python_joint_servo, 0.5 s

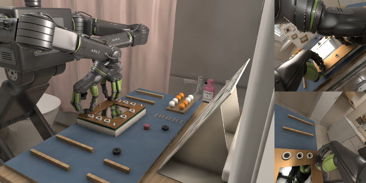R joints 94 10 -109 97 108 -105 -154, 353 -76 65, -1 -1 -100, -50 -87 1, 20, tips 15 29 124, 24 64 125, 6 65 125, -10 40 66, -22 39 60. L joints 82 35 -102 140 37 -91 101, 351 73 68, 0 0 -100, -99 11 0, 21, tips 15 -29 124, 24 -65 126, 6 -65 125, -10 -40 66, -21 -39 59. Torso joints 359. Base. Camera 894 -661 423, -46 82 -34, 87 50 3
right.servo_j([1.642, 0.169, -1.898, 1.700, 1.888, -1.838, -2.684])
right.gripper.move(0.020)
right.move_thumb(0.015, 0.029, 0.124)
right.move_index(0.024, 0.064, 0.125)
right.move_middle(0.006, 0.065, 0.125)
right.move_ring(-0.010, 0.040, 0.066)
right.move_little(-0.022, 0.039, 0.060)
left.servo_j([1.440, 0.610, -1.772, 2.436, 0.650, -1.595, 1.759])
left.gripper.move(0.021)
left.move_thumb(0.015, -0.029, 0.124)
left.move_index(0.024, -0.065, 0.126)
left.move_middle(0.006, -0.065, 0.125)
left.move_ring(-0.010, -0.040, 0.066)
left.move_little(-0.021, -0.039, 0.059)
torso.move(0.359)
base.move(0.000, 0.000, 0.000)

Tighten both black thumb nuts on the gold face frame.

right.servo_j([1.601, 0.295, -1.857, 1.596, 2.114, -1.692, -2.235])
right.gripper.move(0.003)
right.move_thumb(0.017, 0.045, 0.119)
right.move_index(0.023, 0.055, 0.123)
right.move_middle(0.006, 0.058, 0.122)
right.move_ring(-0.010, 0.040, 0.062)
right.move_little(-0.020, 0.039, 0.054)
left.servo_j([1.567, 0.843, -1.885, 2.377, 0.800, -0.923, 0.972])
left.gripper.move(0.002)
left.move_thumb(0.016, -0.045, 0.119)
left.move_index(0.023, -0.056, 0.123)
left.move_middle(0.006, -0.058, 0.123)
left.move_ring(-0.010, -0.040, 0.061)
left.move_little(-0.020, -0.040, 0.054)
torso.move(0.360)
